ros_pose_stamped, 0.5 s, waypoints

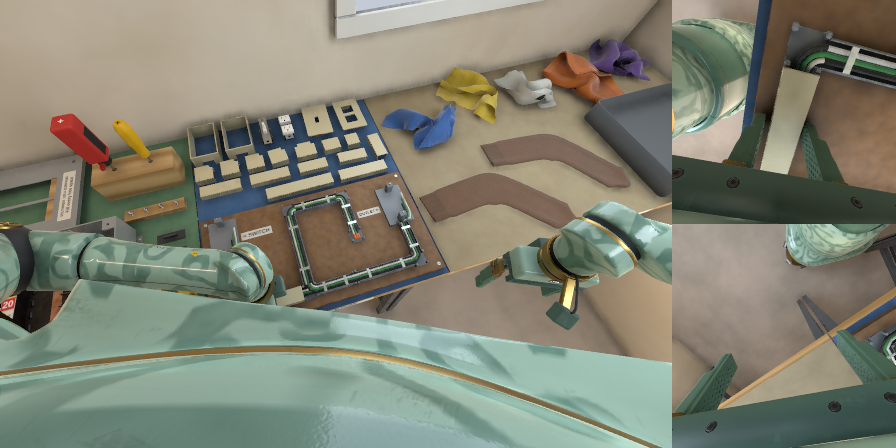R 277 -299 114, -1 0 -100, 0 100 0, 110. L 199 162 26, 0 -1 -100, 91 42 0, 41. Base. Camera 92 8 645, 45 6 -89, 14 -99 0
right_pose: {position: {x: 0.2769, y: -0.2993, z: 0.1138}, orientation: {x: -0.001, y: -1.000, z: 0.000, w: 0.003}}
right_gripper: {position: 0.1100}
left_pose: {position: {x: 0.1987, y: 0.1618, z: 0.0259}, orientation: {x: 0.536, y: 0.844, z: -0.002, w: 0.004}}
left_gripper: {position: 0.0409}
base: {forward: 0.0000, left: 0.0000, turn_left: 0.000}

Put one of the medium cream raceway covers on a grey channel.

right_pose: {position: {x: 0.2769, y: -0.2992, z: 0.1138}, orientation: {x: -0.001, y: -1.000, z: 0.000, w: 0.000}}
left_pose: {position: {x: 0.2537, y: 0.2018, z: 0.0760}, orientation: {x: 0.536, y: 0.844, z: -0.003, w: 0.005}}
left_gripper: {position: 0.0395}
base: {forward: 0.0002, left: -0.0001, turn_left: 0.000}
